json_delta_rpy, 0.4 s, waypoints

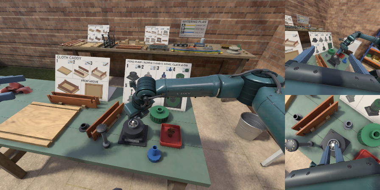R 499 -50 944, 35 18 -92, 48 -88 1, 16. L 504 316 1142, 28 -96 -7, -96 -29 2, 110. Base. Camera 115 -16 1340, 80 -15 -59, -19 -98 0

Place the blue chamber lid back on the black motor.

{"right": {"position": {"x": -51.7, "y": -27.6, "z": -1.1}, "rotation": {"roll": -3.8, "pitch": 7.9, "yaw": 18.2}, "grip": 0.51}, "left": {"position": {"x": -0.1, "y": -0.2, "z": 0.0}}, "base": {"forward": 0.1, "left": 0.0, "turn_left": 0.0}}
